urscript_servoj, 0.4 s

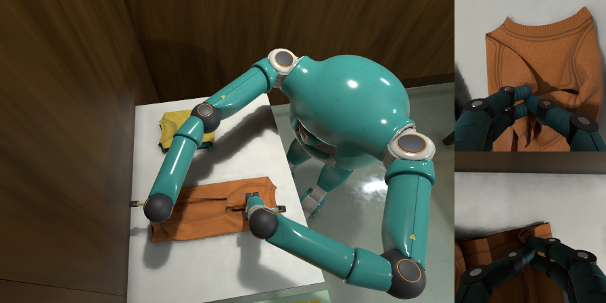R joints 118 32 -81 39 -107 105 -22, 671 -220 811, -8 -48 -87, -61 -67 42, 0, tips 0 -4 142, 12 5 145, -12 6 145. L joints 113 55 -75 100 -62 72 119, 451 6 826, -30 -40 -86, 50 70 -50, 0, tips 0 3 142, 12 -7 145, -12 -6 145. Torso joints 332. Base. Camera 696 188 1660, -33 -40 -85, -74 67 -2
servoj([2.0652, 0.5614, -1.4136, 0.6762, -1.8711, 1.8400, -0.3782]) # right
rq_move(255) # right
set_thumb([0.000, -0.004, 0.142]) # right
set_index([0.012, 0.005, 0.145]) # right
set_middle([-0.012, 0.006, 0.145]) # right
servoj([1.9668, 0.9653, -1.3115, 1.7452, -1.0834, 1.2488, 2.0801]) # left
rq_move(255) # left
set_thumb([0.000, 0.003, 0.142]) # left
set_index([0.012, -0.007, 0.145]) # left
set_middle([-0.012, -0.006, 0.145]) # left
set_torso([0.332])
set_base([0.000, 0.000, 0.0000])

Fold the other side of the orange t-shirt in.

servoj([2.0783, 0.4955, -1.4227, 0.5718, -1.8847, 1.8145, -0.4081]) # right
set_thumb([0.000, 0.011, 0.133]) # right
set_index([0.012, -0.007, 0.138]) # right
set_middle([-0.012, -0.008, 0.138]) # right
servoj([1.9409, 0.9856, -1.2976, 1.7158, -1.0613, 1.2600, 2.0227]) # left
set_thumb([0.000, -0.012, 0.134]) # left
set_index([0.012, 0.007, 0.138]) # left
set_middle([-0.012, 0.009, 0.137]) # left
set_base([0.000, 0.000, -0.0001])
